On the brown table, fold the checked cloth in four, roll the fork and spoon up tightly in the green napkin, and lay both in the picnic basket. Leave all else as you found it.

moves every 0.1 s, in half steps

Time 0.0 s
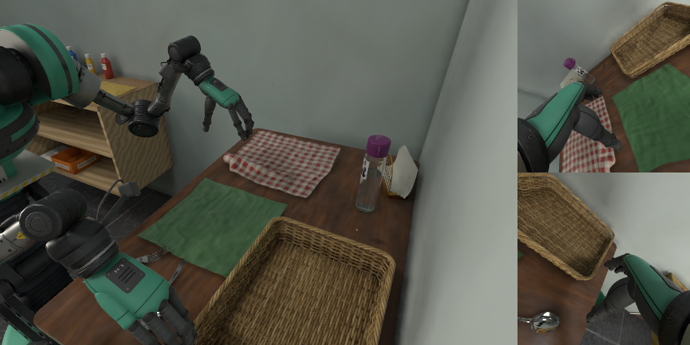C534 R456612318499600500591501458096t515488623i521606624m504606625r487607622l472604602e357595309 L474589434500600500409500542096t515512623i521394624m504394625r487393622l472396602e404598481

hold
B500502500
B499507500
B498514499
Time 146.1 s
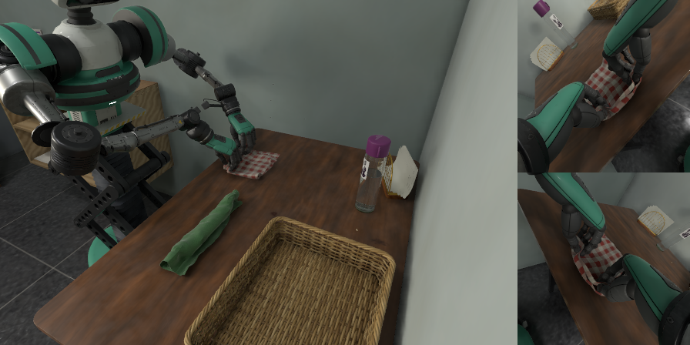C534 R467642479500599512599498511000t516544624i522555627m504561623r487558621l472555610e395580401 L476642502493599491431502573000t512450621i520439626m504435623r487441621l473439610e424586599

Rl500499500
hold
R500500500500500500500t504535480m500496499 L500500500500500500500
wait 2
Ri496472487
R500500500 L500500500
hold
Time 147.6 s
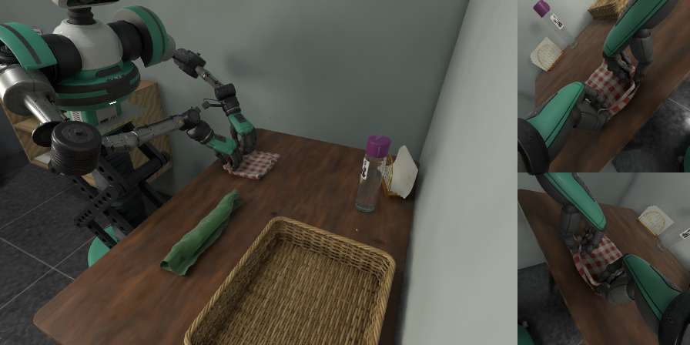C534 R467642479500599512599498511013t516537623i522561626m504568625r487566622l471567610e395580401 L477642502493599491431502573013t514462623i521435625m504431624r487431622l472431610e424586599

Rt499474501i499518498m500508501r500511500l499513500 Lt502529503i500487501m500493502l500492499
Rt500488500i499509499r500507500l501507500 Lt500513501i500494500m500495501r500497500
Lt500503500m500496501l500497500
Rt500501500
Ri500499500
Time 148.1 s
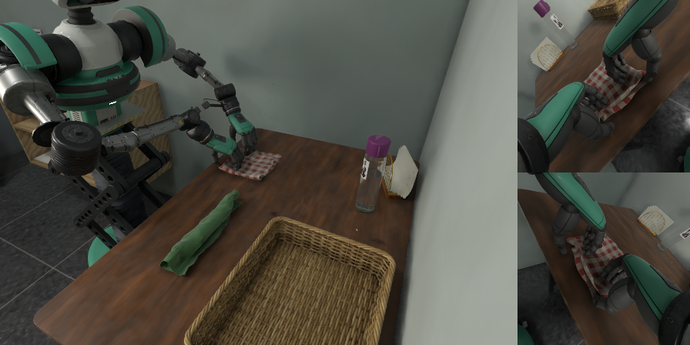C534 R467642479500599512599498511038t515520624i521573625m504573625r488574622l472576610e395580401 L477642502493599491431502573039t515480624i521426625m504426625r487426622l473424609e424586599

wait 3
R498494496499502503500 L502496504503500501500
R497484490 L502486508
R497474490 L505474509503498501500m500499500
R496468493 L501466506m500501499
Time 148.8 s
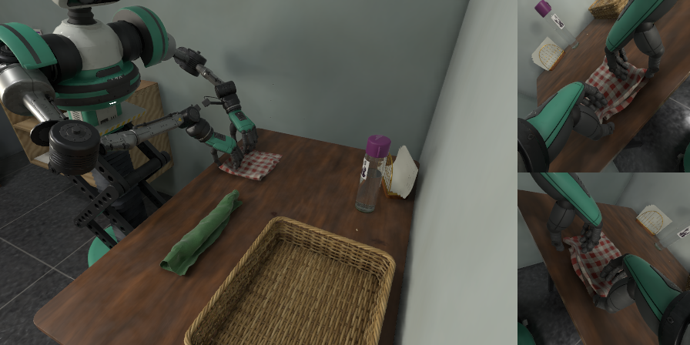C534 R467639478499599511599499510038t515520624i521573625m504574625r488574622l472576610e395579399 L477639504493600493431500572039t515480624i521426625m504425626r487426622l473424609e424584600

R498474496 L501472502m500502499
R500486500
Lm500501500
hold
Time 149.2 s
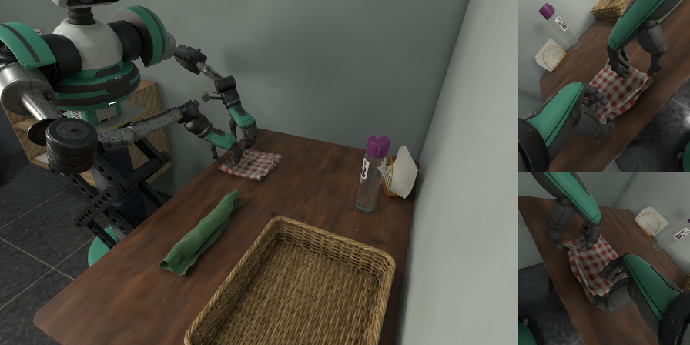C534 R467636477499599511599500510038t515520624i521573625m504574625r488574622l472576610e395578399 L477636504493600493431500572038t515480624i521426625m504426625r487426622l473424609e425582600

Rt500499500i500501500m500501500r500501500l500501499 Lt500501500i500499500m500499500r500499500l500499500
R500510500499504498500 L500510496497504499500
R503526501498508496500l500501500 L503526485494508496500
R504536503498508496500 L504536482494508496500
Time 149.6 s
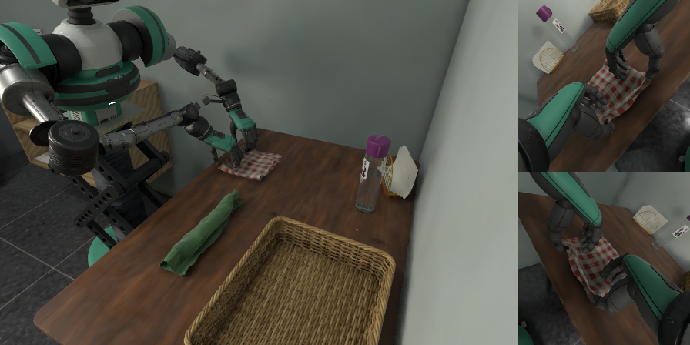C534 R467639477501599510600498507040t515519624i521574625m504574625r488575622l472577609e395579399 L478639502494599491433503574040t515481624i521425625m504425625r487425622l473423609e425584599

R504536503 L503534489496504497500
R502524499499502498500 L501522497
hold
R497506499 L498506501m500499501
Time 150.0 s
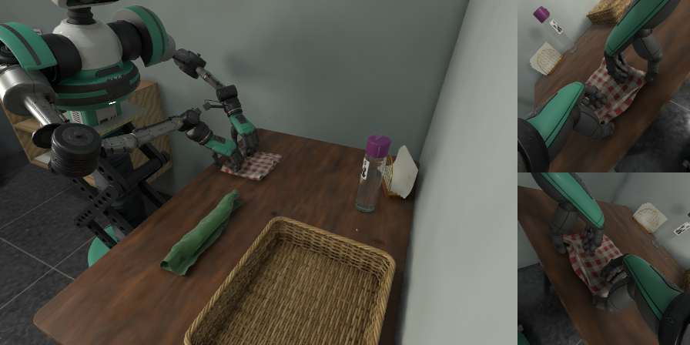C534 R468643478503599510600497506040t515519624i521574625m504574625r488575622l472577609e394582401 L478642501495599490434505575040t515481624i521425625m504426624r487426622l473423609e424587598

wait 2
Rm499501501 Lm500499502
R499508498500500500500 L498508501500500500500r500499500
Rt500500501m499501502 Lm500498502
R499508498
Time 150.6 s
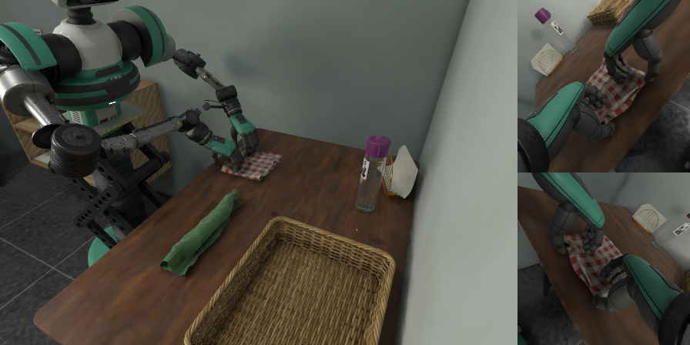C534 R468643478504599510600496506040t515519624i521574625m504574625r488575622l472577609e394582401 L478642501496599489434506575040t515481624i521425625m504427625r487425622l473423609e424587598

R499508498501502502500
hold
Rt500502500m500500501r500499500 Lm500499501r500501500
Rt500506499i500496500m500495500r500495500l500496500 Lt500495500i500505500m500504500r500505500l500504500
